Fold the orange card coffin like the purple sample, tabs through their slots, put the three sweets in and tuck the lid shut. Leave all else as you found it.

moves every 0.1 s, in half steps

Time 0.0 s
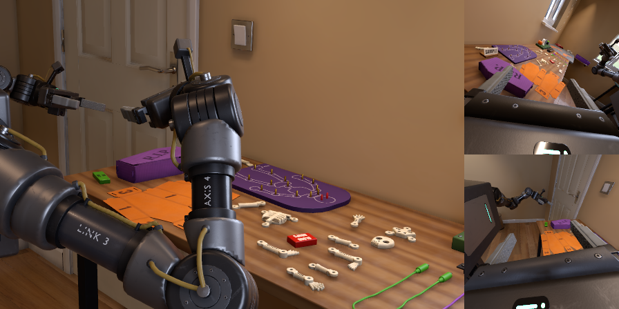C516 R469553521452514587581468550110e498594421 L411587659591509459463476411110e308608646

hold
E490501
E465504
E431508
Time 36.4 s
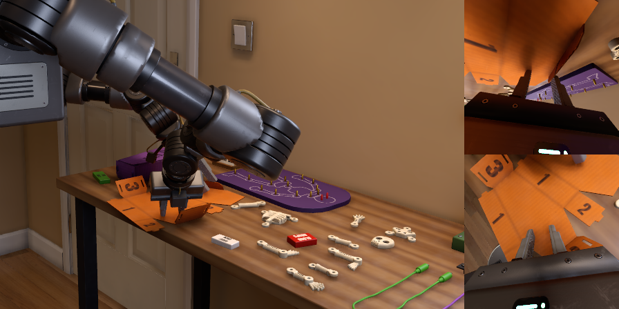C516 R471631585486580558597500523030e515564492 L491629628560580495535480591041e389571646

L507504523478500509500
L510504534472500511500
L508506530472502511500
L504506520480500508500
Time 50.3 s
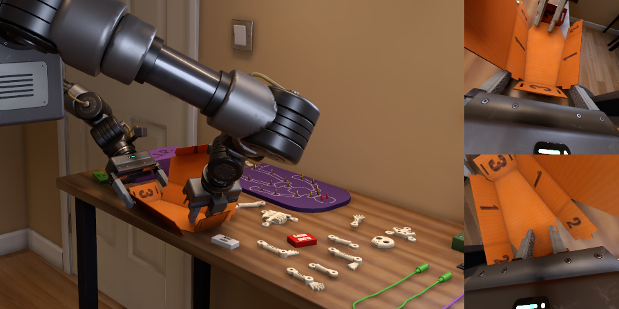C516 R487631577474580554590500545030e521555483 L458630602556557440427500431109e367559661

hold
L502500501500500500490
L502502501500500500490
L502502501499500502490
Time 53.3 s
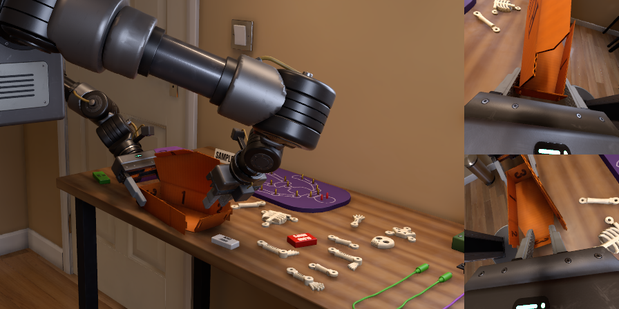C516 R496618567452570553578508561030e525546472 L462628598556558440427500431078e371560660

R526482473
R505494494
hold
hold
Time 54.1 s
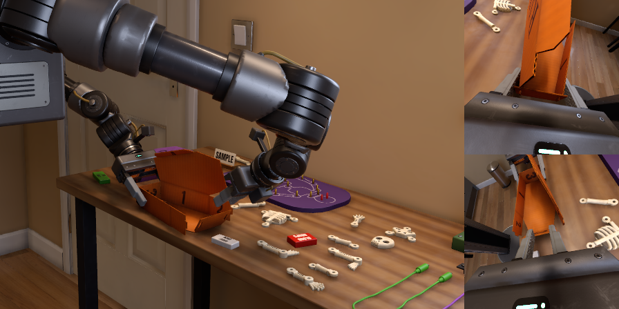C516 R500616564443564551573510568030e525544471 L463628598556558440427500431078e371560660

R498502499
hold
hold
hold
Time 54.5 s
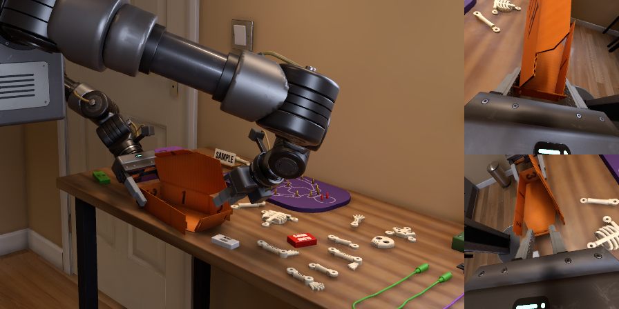C516 R499616564443564551573510568030e525544471 L463628598556558440427500431078e371560660

R503502504498498504540
R504504506495498506540
R505508509494498508540
R502510510494500508540
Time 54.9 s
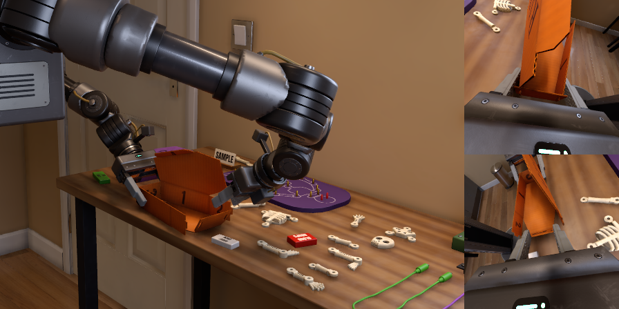C516 R500617565440563549571515568052e525545475 L463628598556558440427500431078e371560660

R490516517495500506540
R477520524496500503540
R469518532500500500536
R468508529
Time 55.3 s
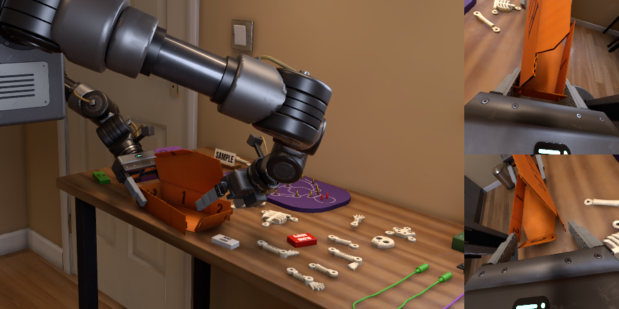C516 R496620570439563548571518568109e524547480 L463628598556558440427500431078e371560660

R467500509
R468500483
R468500469
R470502470501500498500
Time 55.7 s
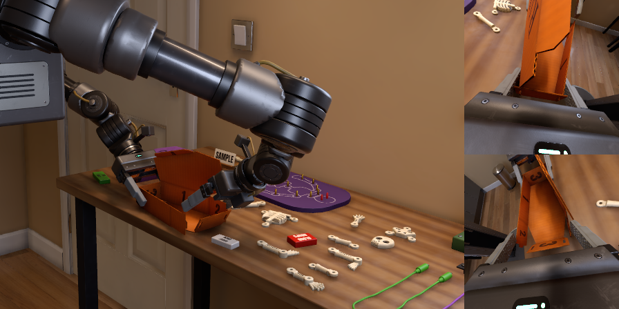C516 R489620567439563548571517568110e524549477 L463628598556558440427500431078e371560660

R478508481513500486500
R491518491523500476500
R509524504521500479500
R521528517513500495500
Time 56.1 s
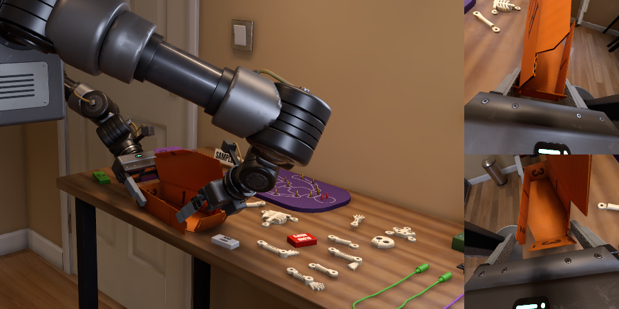C516 R489623566447564556572500569110e523552470 L462628598556558440427500431078e371560660

R522534515514500511500
R511536505518500518500
R505526498515500514500
hold
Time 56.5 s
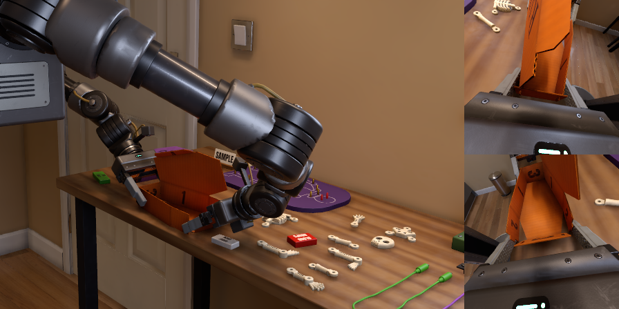C516 R491629567441553561572500569110e520558471 L463628598556558441427500431078e371560660

hold
hold
hold
hold
R500500500500500500490
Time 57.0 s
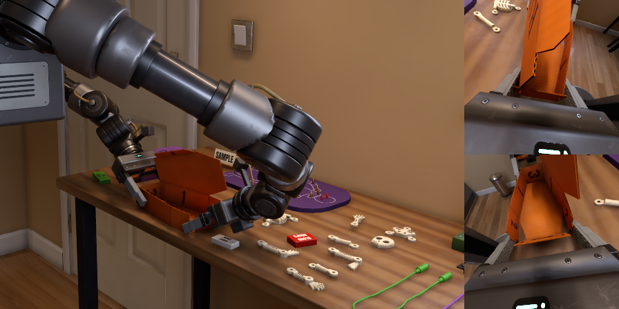C516 R491629567441552561572500569110e520558471 L463628598556558440427500431078e371560660

R500500500500500500473
hold
hold
hold
hold
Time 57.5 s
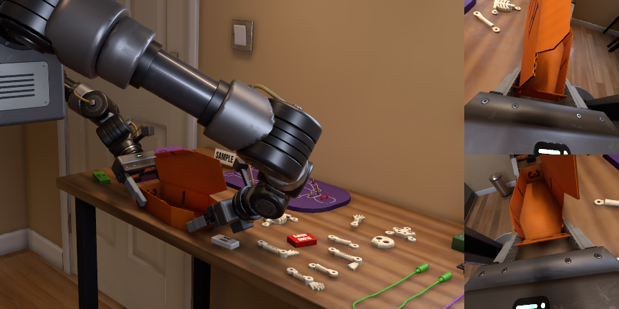C516 R491629567441552562572500569086e520558471 L462628598556558440427500431078e371560660

R500500500494500495500
R496502503483500485500
R496502505474500476500
R496502505471500473500
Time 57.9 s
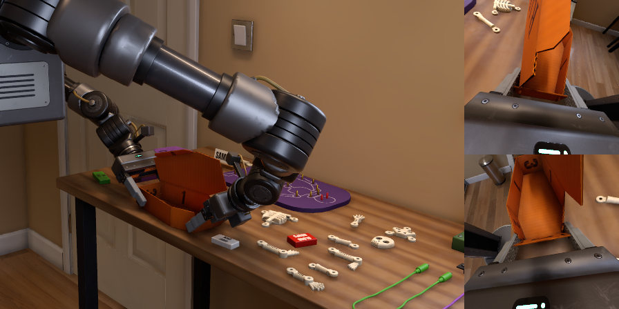C516 R491629568448566554573500569086e521555473 L462628598556557440427500431078e371560660

R496502505471498473500
R495504506473498474500 L501502498500500500500
R493504505473498474500
R493502505473498474500
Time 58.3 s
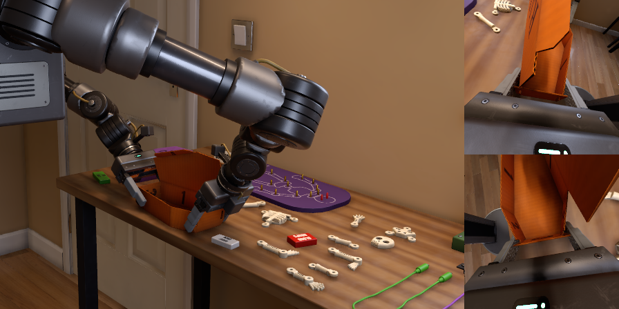C516 R490630568463584539573500569086e524549483 L462628598556557440427500431078e371560660

R493500505476498477500 L504502497
R494500508478498481500
R492500507485498486500 L504502495
R493502505491498491500
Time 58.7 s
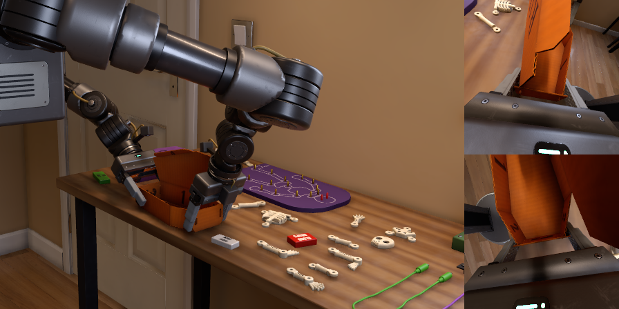C516 R490630569474593527572500569087e523545494 L462628598556557440427500431078e370560660

R494502504 L504502495
R496502503 L504502497
R497500501500500500500 L501502498
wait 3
R499500502500500500514
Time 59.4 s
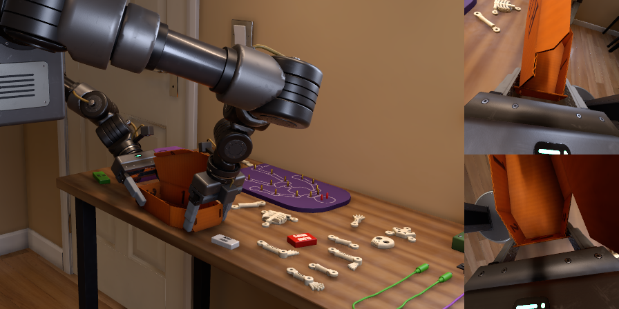C516 R490630568475593526572500569086e523544495 L462628598556557440427500431078e371560660

hold
hold
hold
R505482494
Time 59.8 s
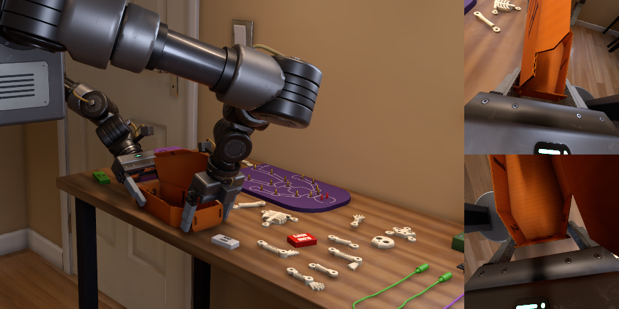C516 R490630569475593526572500569100e523544495 L462628598556557440427500431078e371560660

R514450485
R532420471500504500500
R548408456500510500500
R557420454504528500500e523442425
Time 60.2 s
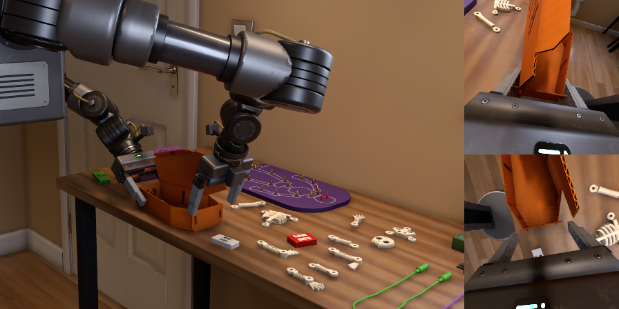C516 R495617564476593527574500567100e527536488 L462628598556557440427500431078e371560660

R563444461507552499500e515466414
R562470472509572500500e505492420
R558484481509580500500e499508433
R556490485510582498500e497506450
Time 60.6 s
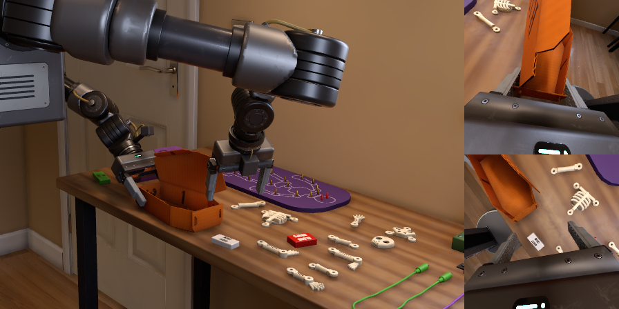C516 R507609557491592539596497529100e529532472 L462628598556557440427500431078e371560660

R555492487510582498500
R554494484510582498500
R555492482510580498500
R555492482510582498500
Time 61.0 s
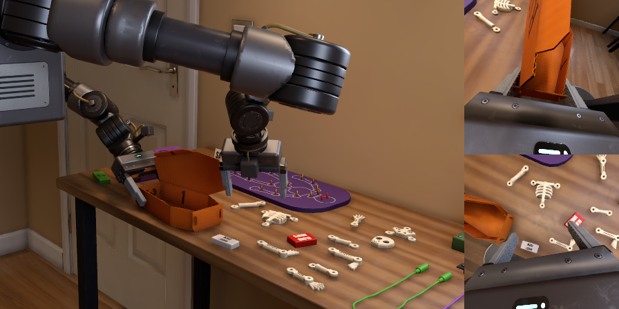C516 R518607554516589543596495474100e528533467 L462628598556557440427500431078e371560660

R553492481512580499500
R552496479512582499500
R553500477510582498500e505488549
R547522481508574497500e505484563
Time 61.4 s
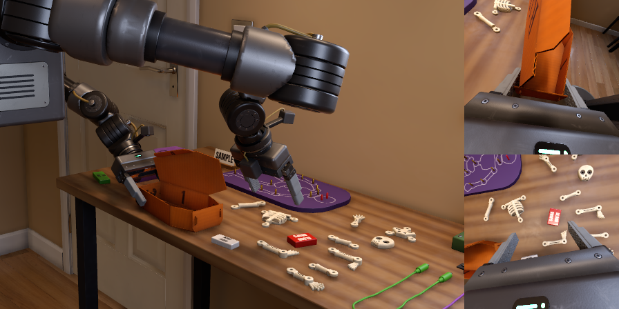C516 R528607550539585535568499427100e529533472 L462628598556557440427500431078e371560660

R536556484505556498500e495512551
R521566488503536499500e492530530
R508544493e494526513
Re500504504
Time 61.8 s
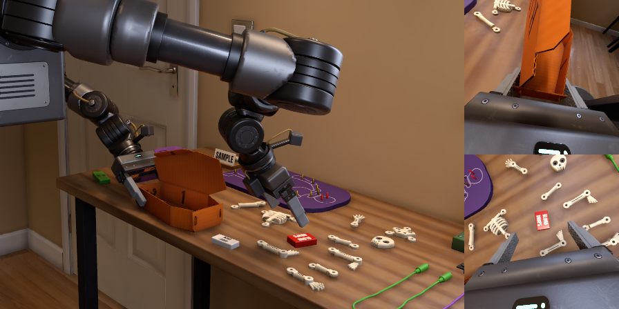C516 R533616547548584525545501411100e528536479 L462628598556557440427500431078e371560660

R500502500
hold
R504504502500500500460
R515524510500504500460
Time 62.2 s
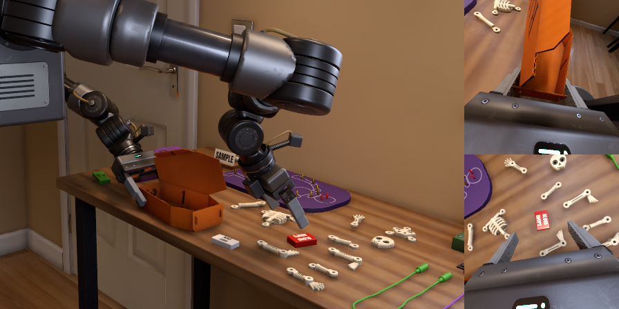C516 R534617548548584525545500411100e528536479 L462628598556557440427500431078e371560660

R528546516498506499460
R532556517498506499461
R529550514
R525542512
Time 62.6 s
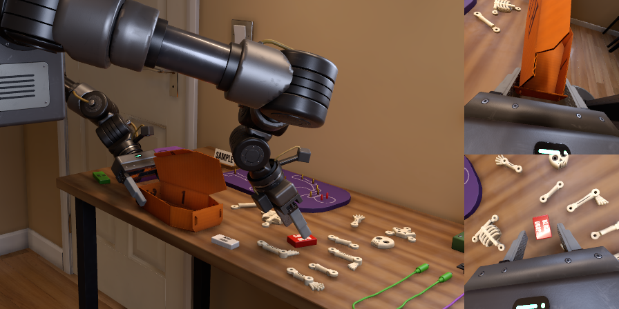C516 R539626550549584522542499409060e526541481 L462628598556557440427500431078e371560660

R522534510
R513522506
hold
hold
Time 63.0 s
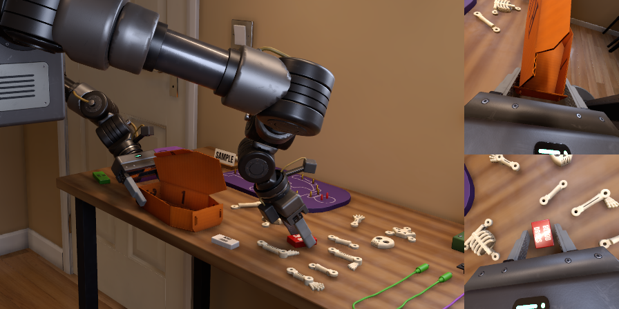C516 R542631552549584522542499409050e526544481 L462628598556557440427500431078e371560660

hold
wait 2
R500500500500500500497
hold
hold
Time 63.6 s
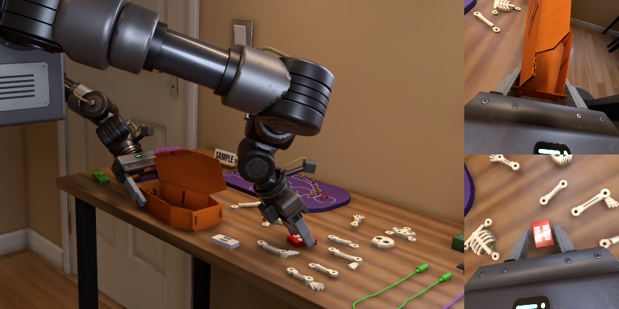C516 R542631552549584522542500409047e526543481 L462628598556557440427500431078e371560660

R500500500500500500497
hold
R500500500500500500497
hold
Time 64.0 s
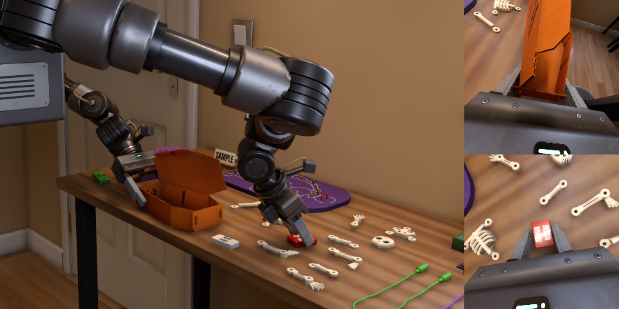C516 R542631552549584522542500409041e526543481 L462628598556557440427500431078e371560660

R500500500500500500497
hold
R500500500500500500497
hold
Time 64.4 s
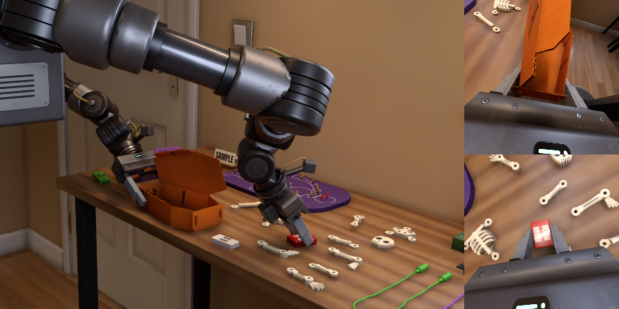C516 R542631552549584522542500409036e526543481 L462628598556557440427500431078e371560660

R500500500500500500497
hold
hold
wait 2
R499450502
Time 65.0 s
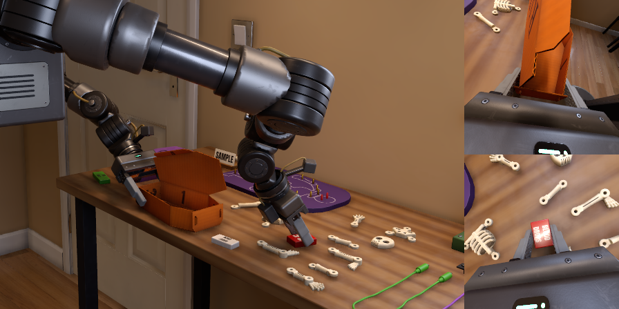C516 R542630552549584522542499409035e526543481 L462628598556557440427500431078e371560660

R496404505
R473380514500496500500e518434518
R440402522499490502500e511430545
R407442535499484502500e504426580
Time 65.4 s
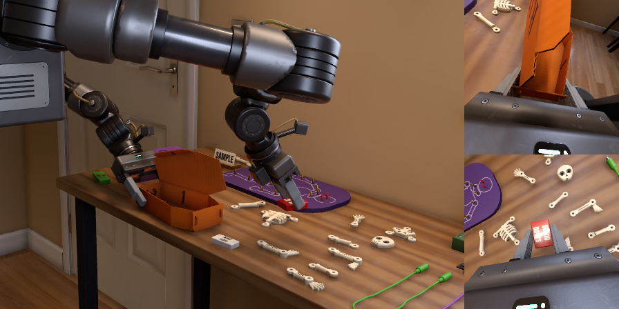C516 R534610555548584525546500411035e528533484 L462628598556557440427500431078e371560660

R386478543497480501500e493426612
R376500545496478503500e478432629
R372504545496478503500e464442640
R373504543496478503500e451464634
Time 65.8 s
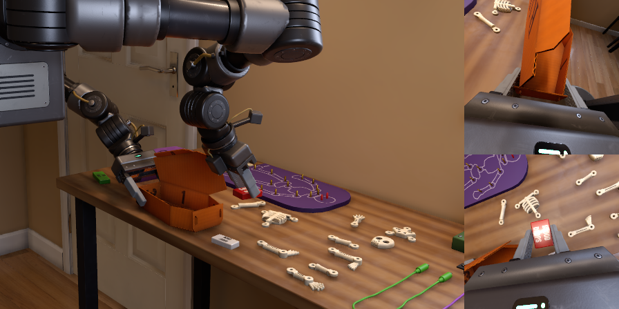C516 R510609564543585531559500419035e525520508 L462628598556557440427500431078e371560660

R375504544496478503500e439468635
R379510544498478504500e433482621
R389518542498480504500e437516594
R424542532498486504500
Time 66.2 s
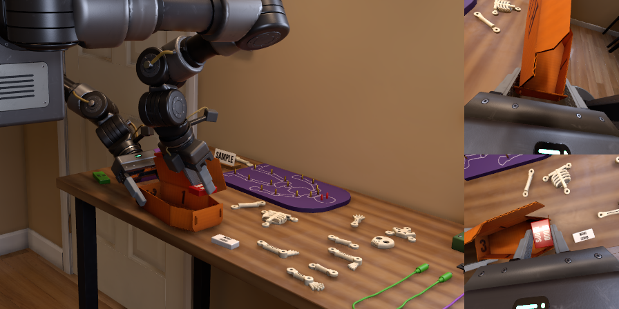C516 R487612572536586535570500428035e512517531 L462628598556557440427500431078e371560660

R464566525499492502500
R497576512
R505568507
R507556503
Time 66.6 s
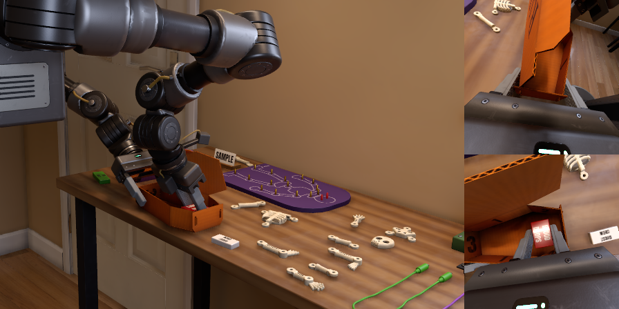C516 R485626575535586536571500430035e510530533 L462628598556557440427500431078e371560660

R505544503
R502526501
hold
hold
R500502500499500502508
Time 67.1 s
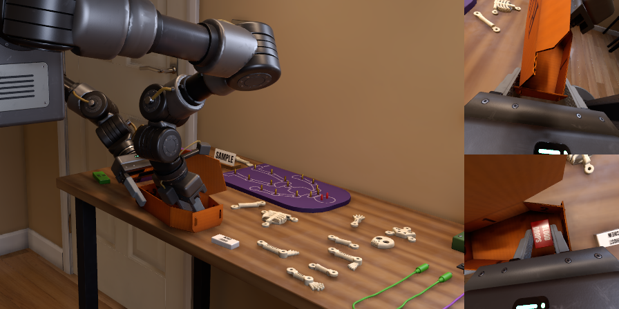C516 R486630575536586536571500430035e510535531 L462628598556557440427500431078e371560660

hold
hold
hold
R500496500
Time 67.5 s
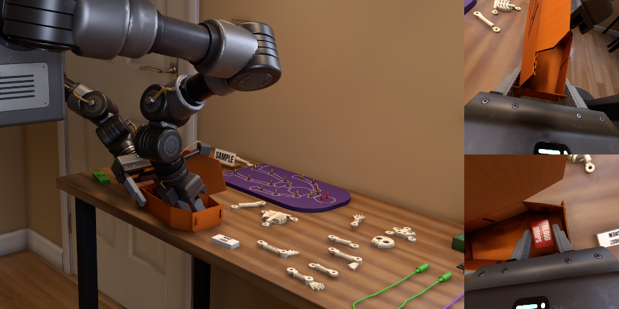C516 R486630575535587536571500430043e510535531 L462628598556557440427500431078e371560660

R495468496
R492436489
R493404479e497410525
R499394462501498498500e494376531
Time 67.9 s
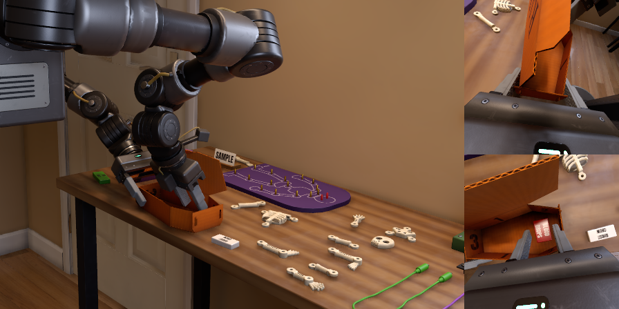C516 R484620573535587536571501430043e510527533 L462628598556557440427500431078e371560660

R522414426502498496500e503376508
R540450393502498496500e525420467
R554474373502498496500
R556488374504496497500
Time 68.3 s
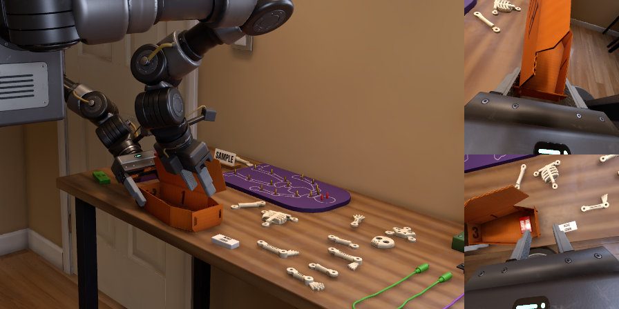C516 R490607555536585538573500431043e514510528 L462628598556557440427500431078e371560660

R541528405504496497500
R524566441e559606364
R511560472e531590404
R508528488e512544448
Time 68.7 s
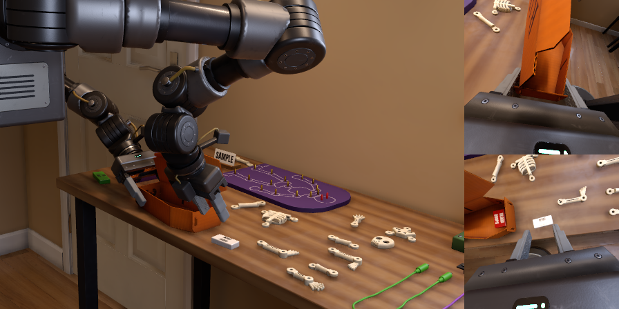C516 R497616541536584540574500432043e526524504 L462628598556557440427500431078e371560660

Re501510489
Re499502497
hold
hold
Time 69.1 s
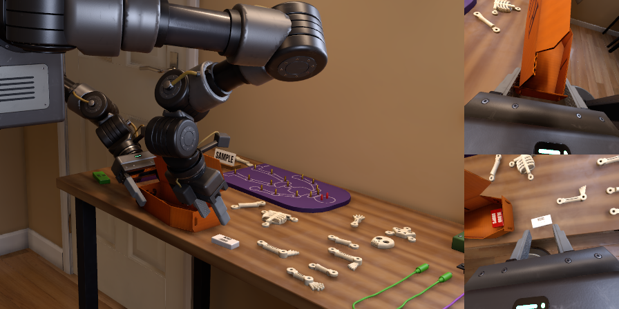C516 R497616541537584540574500432043e526525503 L462628598556557440427500431078e371560660

R504520511500498500525
R510538520500496500500
R517548524500496500500
R519544520501496498500
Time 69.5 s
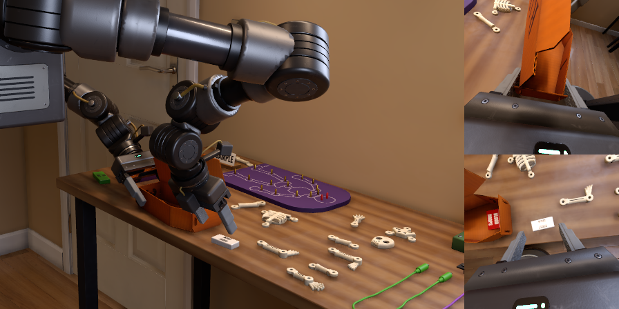C516 R498622544536584540575500434068e527534492 L462628598556557440427500431078e371560660

R515536519
R511530519
R512526517502498501500
R511524514
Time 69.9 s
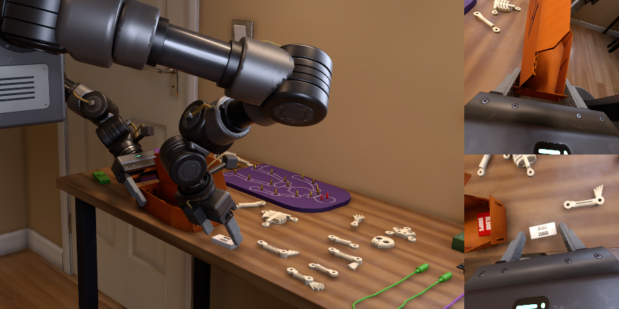C516 R501629547536584541576499435068e527540484 L462628598556557440427500431078e371560660

R507514508
R500506504
hold
hold
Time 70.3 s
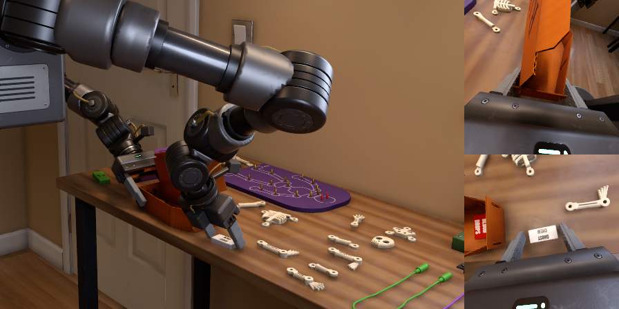C516 R502631548536584542576500435068e526542483 L462628598556557440427500431078e371560660

hold
hold
R500500500500500500497
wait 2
R500500500500500500497
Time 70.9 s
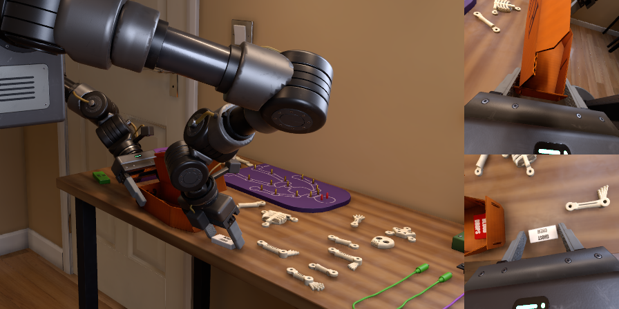C516 R502631548536584542576500435065e526542483 L462628598556557440427500431078e371560660

hold
R500500500500500500497
hold
R500500500500500500497
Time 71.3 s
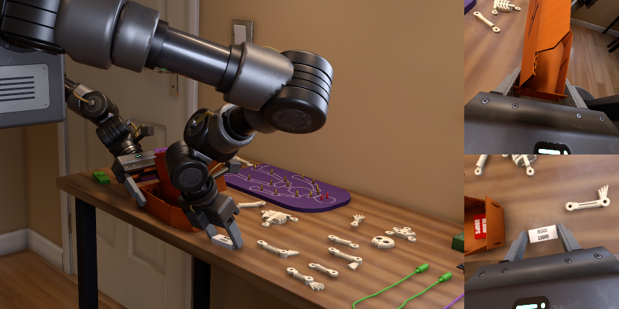C516 R502631548536584542576500435060e526542482 L462628598556557440427500431078e371560660

hold
R500500500500500500497
hold
R500500500500500500497
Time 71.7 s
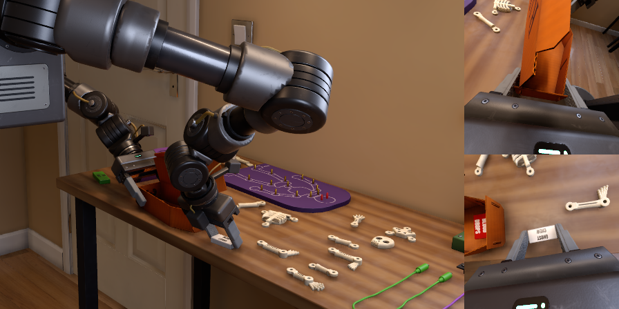C516 R502631548536584542576500435055e526542482 L462628598556557440427500431078e371560660

hold
hold
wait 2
R499450502
R495404506e511418565
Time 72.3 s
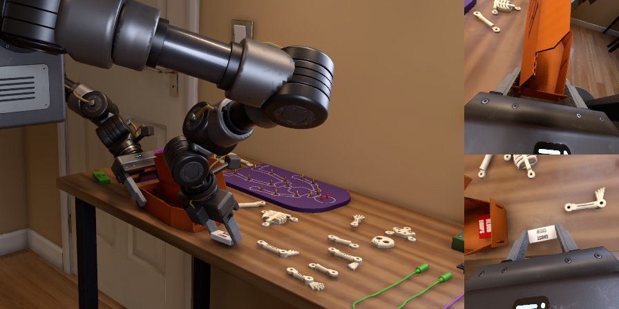C516 R502625548535584542576500435054e527540483 L462628598556557440427500431078e371560660

R481384526499502502500e500386624
R465404545e474388665
R444440571496504500500e438400708
R431476587496504500500e413428700
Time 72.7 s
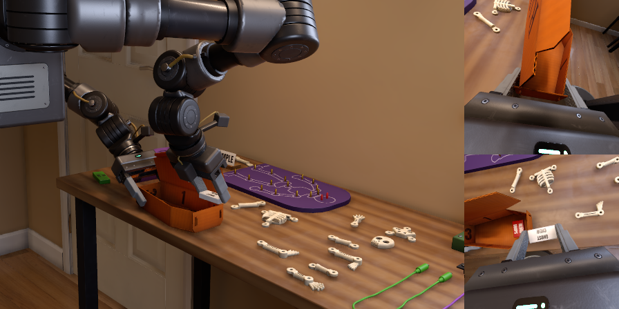C516 R494609558535584541575501434054e523520512 L462628598556557440427500431078e371560660

R422496598496506500500e392444683 Le504496500
R417504598497506501500e390466651
R417502598497504501500e396480619
R416508595496504503500
